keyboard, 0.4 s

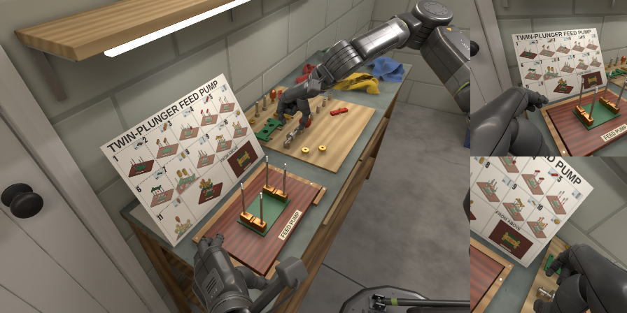R 129 454 656, -1 100 -2, -81 0 59, 26, tips 15 17 124, 15 72 125, 6 44 74, -10 40 65, -22 39 59. L -27 458 242, 29 79 54, 73 18 -66, 96, tips 15 12 123, 21 -106 124, 4 -106 125, -13 -107 122, -28 -104 102. Base. Camera 610, -5 65 75, 100 8 0

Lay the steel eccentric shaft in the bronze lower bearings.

R> d32 f23 w80 i10 l7 x1 thumb -1 -4 0 index 0 9 0 middle 0 0 2 ring 0 0 2 little 0 0 1
